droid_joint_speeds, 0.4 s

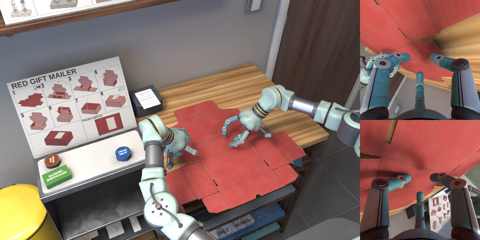R joints 89 19 -93 52 -82 72 92, 684 -46 33, 14 57 -81, -9 82 56, 48, tips 0 -30 146, 28 17 146, -28 17 147. L joints 83 27 -70 50 -104 93 79, 685 150 63, 14 -57 -81, 10 82 -56, 49, tips 0 32 146, 28 -17 147, -28 -17 147. Torso joints 287. Base. Camera -40 496 981, 66 -29 -69, -41 -91 -1

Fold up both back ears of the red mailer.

[0.00, 0.00, 0.00, -0.01, 0.00, 0.00, 0.00, 0.64, 0.000, -0.006, 0.002, 0.000, 0.000, 0.000, 0.000, 0.000, 0.000, -0.10, 0.00, 0.01, -0.05, 0.02, -0.08, -0.07, 0.65, 0.000, 0.000, 0.000, 0.000, 0.000, 0.000, 0.000, 0.000, 0.000, 0.000, 0.000, 0.000, 0.000]
